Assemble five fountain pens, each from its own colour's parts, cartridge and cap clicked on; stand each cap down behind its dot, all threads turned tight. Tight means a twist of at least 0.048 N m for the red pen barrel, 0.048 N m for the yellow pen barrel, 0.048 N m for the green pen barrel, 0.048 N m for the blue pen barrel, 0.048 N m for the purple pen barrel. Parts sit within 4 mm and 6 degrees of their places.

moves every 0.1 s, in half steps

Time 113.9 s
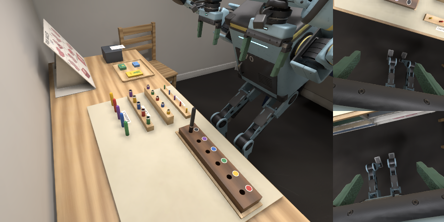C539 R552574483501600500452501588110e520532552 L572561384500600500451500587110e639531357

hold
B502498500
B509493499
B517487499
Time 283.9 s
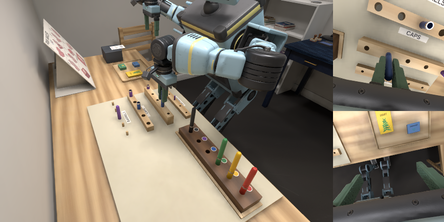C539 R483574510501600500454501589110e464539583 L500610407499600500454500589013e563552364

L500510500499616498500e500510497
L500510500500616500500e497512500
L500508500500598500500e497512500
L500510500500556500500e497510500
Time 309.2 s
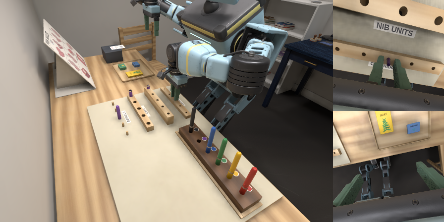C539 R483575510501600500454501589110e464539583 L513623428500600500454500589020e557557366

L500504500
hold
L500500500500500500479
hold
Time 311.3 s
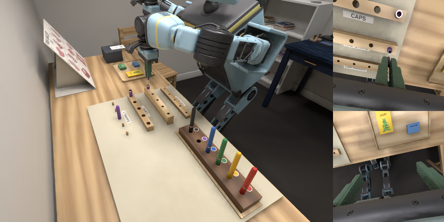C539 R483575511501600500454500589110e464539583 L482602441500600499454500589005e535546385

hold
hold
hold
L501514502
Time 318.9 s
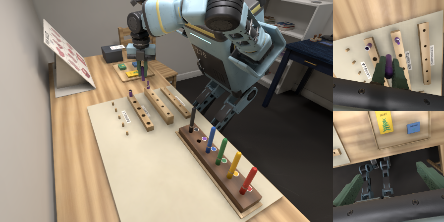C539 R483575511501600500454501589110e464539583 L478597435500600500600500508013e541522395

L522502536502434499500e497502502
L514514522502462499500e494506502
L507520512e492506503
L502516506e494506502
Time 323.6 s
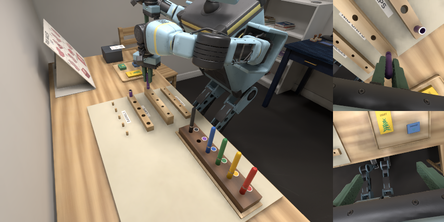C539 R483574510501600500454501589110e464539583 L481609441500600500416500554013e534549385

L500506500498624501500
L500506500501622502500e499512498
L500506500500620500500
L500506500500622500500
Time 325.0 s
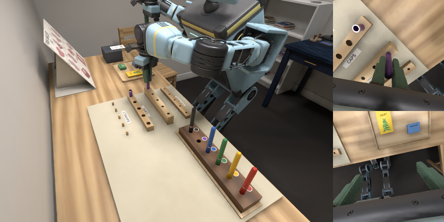C539 R483575510501600500454501589110e464539583 L481609441500600500552500585013e533554385

L500500500500500500510
L500500500500500500508
L500500500500498500500
L500502500500466500500
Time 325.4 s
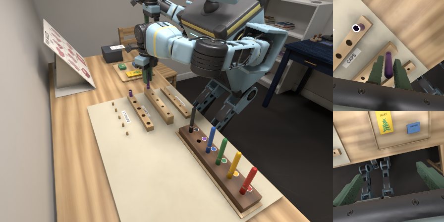C539 R483575510501600500454501589110e464539583 L481609441500600500549500587021e533554385

L500504500502422499500
L500504500502394499500
L500502500500382500500e503486500
L500500500500378500500
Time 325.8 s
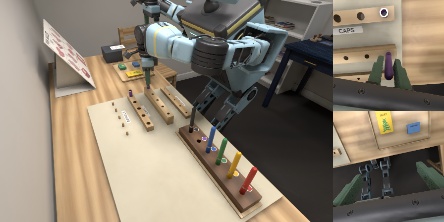C539 R483574510501600500454501589110e464539583 L481610441500600500473500596021e533553385

L500500500500380500500
L502502499502380499500e503488500
L500500500502380499500
L500500500500380500500e502482503
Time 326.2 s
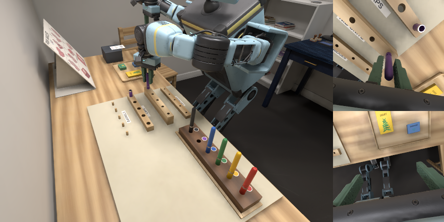C539 R483575510501600500454501589110e464539583 L481610441500600500408500539021e534550385

L500500500500380500500
L500500500502378499500
L500498500502378499500e502478506
L500500500500380497500
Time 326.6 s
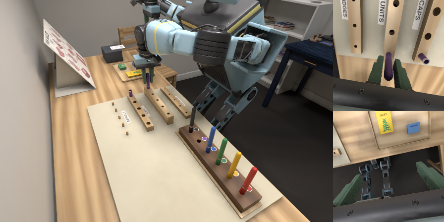C539 R483575510501600500454501589110e464539583 L481610441500600500412500452021e534547386

L500500500500378500500
L500500500500378500500
L500500500500380500500e502476509
L500500500502380499500
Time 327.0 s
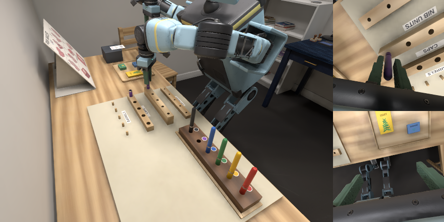C539 R483574510501600500454501589110e464539583 L481610441500600500482500402021e535542387

L500500500502380499500
L500500500499378498500
L500500500499380498500e501476512
L500500500500380500500
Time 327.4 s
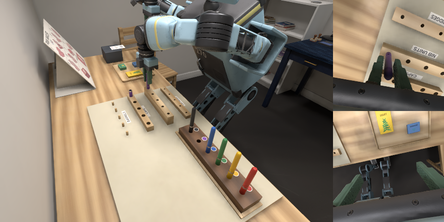C539 R483575510501600500454501589110e464539583 L481610441500600500566500425021e535538389

L500500500500380500479e506472511
L500500500502410499500
L500500500502456499500
hold
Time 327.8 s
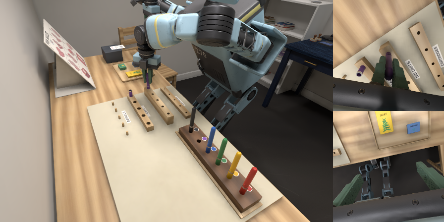C539 R483575510501600500454501589110e464539583 L481610441500600500595500468013e536534391

hold
L500502500498532501500
L500506500498580501500
L500508500500612500500e495524491
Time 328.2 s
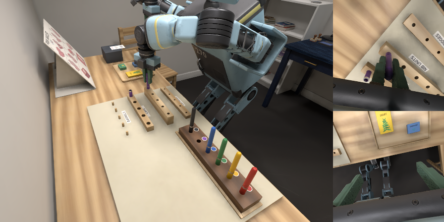C539 R483575511501600500454501589110e464539583 L481610441500600500576500435013e535536390

L500508500500622500500e497524490
L500508500500620500500e497524490
L500508500500620500500
L500508500500622500500
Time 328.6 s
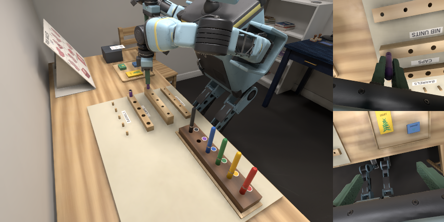C539 R483575511501600500454501589110e464539583 L481610441500600500497500400013e535541388

L502508499500620500500
L502508499500622500500e498524491
L502508499500622500500e500518493
L500508500500620500500e498520494
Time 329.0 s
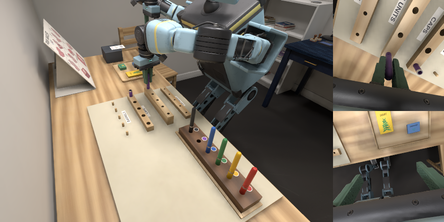C539 R483575511501600500454501589110e464539583 L481610441500600500420500440013e534545386

L500508500500622500500e496522495
L499508498500622500500e498522494
L499508498500622500500e498518497
L499508498498620501500
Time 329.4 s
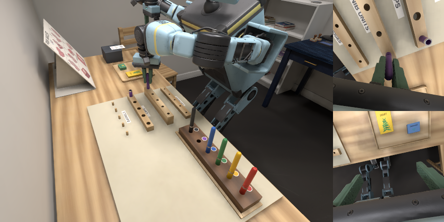C539 R483575511501600500454501589110e464539583 L481610441500600500403500525013e534549386

L500508500498620501500
L499508498500622500500
L499508498500622500500e501516494
L499508498501620502500e499510498
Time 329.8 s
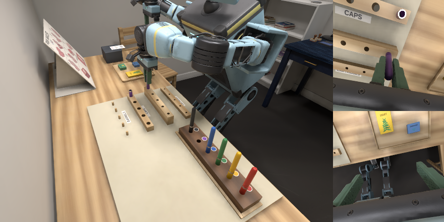C539 R483574510500600500454501589110e464539583 L482610441500600500459500591013e533552385

L500508500500618503500
L500508500498616501500
L500508500500614500500
L499508498500594500500
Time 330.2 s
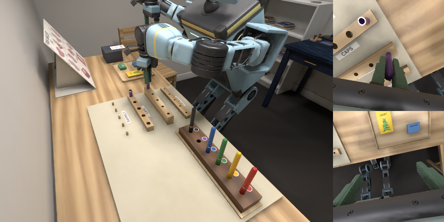C539 R483575511501600500454501589110e464539583 L482610441500600500541500591013e533555385

L500508500500550500500
hold
hold
L500500500
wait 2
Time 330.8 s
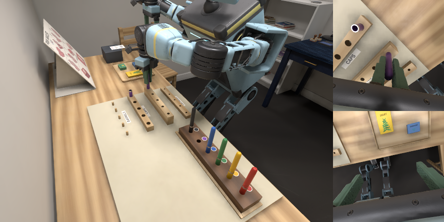C539 R483575510501600500454501589110e464539583 L482610441500600500552500585013e533556385

hold
L500500500500500500510
L500500500500500500508
hold
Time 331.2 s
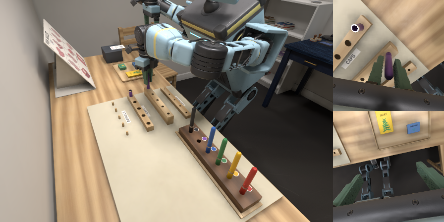C539 R483575510501600500454501589110e464539583 L482610441500600500552500585021e533556384

hold
L500500500500498500500
L500504500500466500500
L500506500500422500500
L500506500500394500500
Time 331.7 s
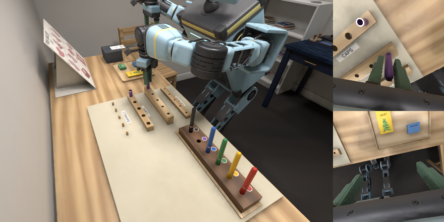C539 R483575510501600500454501589110e464539583 L482611441500600500527500596021e533556384

L500502500502386499500e500490500
L500500500502384499500
L499500498500386500500
L500500500500384500500e503486500
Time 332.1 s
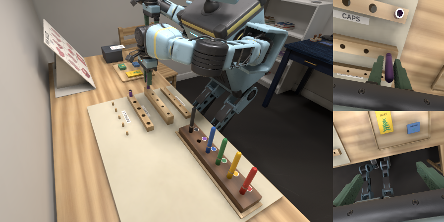C539 R483575510501600500454501589110e464539583 L481611441500600500446500584021e533554385

L500500500502382499500
L500500500502380499500
L500502500502378499500e499484506
L500500500500378500500
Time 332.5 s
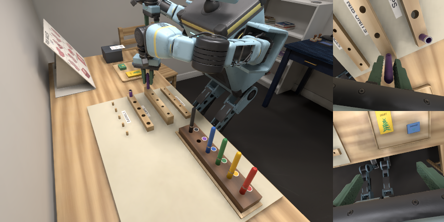C539 R483575510501600500454501589110e464539583 L481611441500600500401500511021e534551385

L500498500499380498500
L501500502502380499500
L500500500502378499500e504482502
L500500500500380500500
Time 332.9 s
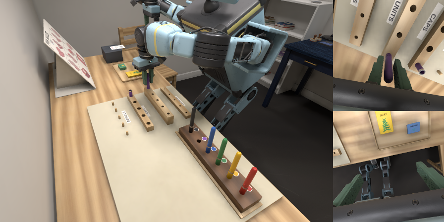C539 R483575510501600500454501589110e464539583 L482611441500600500430500428021e534548386

L498500501500382500500
L500500500500380500500e502480506
L500500500502378499500
L500500500500378497500
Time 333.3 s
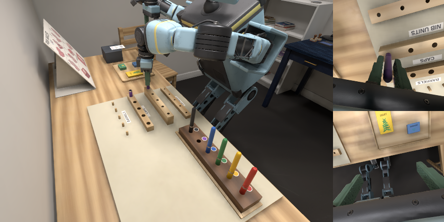C539 R483575510501600500454501589110e464539583 L481611441500600500511500401021e535543387

L500500500500378497500e502478509
L500500500500380500500
L500500500500380500500
L500500500500402500479
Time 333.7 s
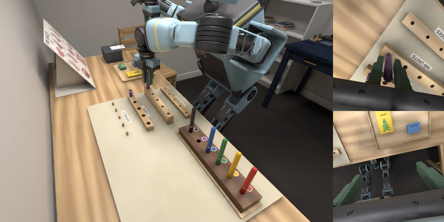C539 R483575510501600500454501589110e464539583 L481611441500600500585500447021e535539389

L500500500500448500500
hold
hold
L500502500500524500500e498500501
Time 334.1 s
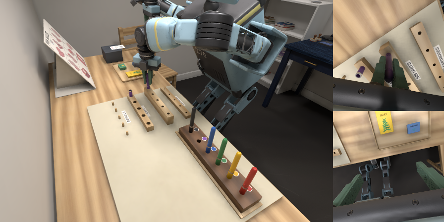C539 R483575510501600500454501589110e464539583 L481611441500600500595500468013e535538389

L500506500500570500500
L500508500500606500500
L500508500500618500500
L500508500500620500500e497524492
